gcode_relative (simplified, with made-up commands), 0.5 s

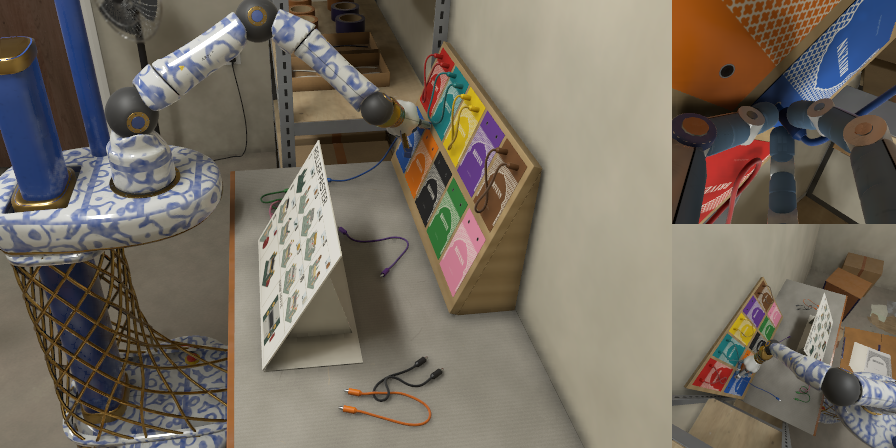R 732 156 176, 54 66 -52, -79 62 -3, 9, tips 0 -13 146, 11 5 147, -11 5 148. Base. Camera 331 -1384 963, 10 81 -57, 99 -13 -1

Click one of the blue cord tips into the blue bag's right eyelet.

G91 G1 X4.0 Y0.0 Z-2.0 A0.0 B0.0 C0.0 S0.0
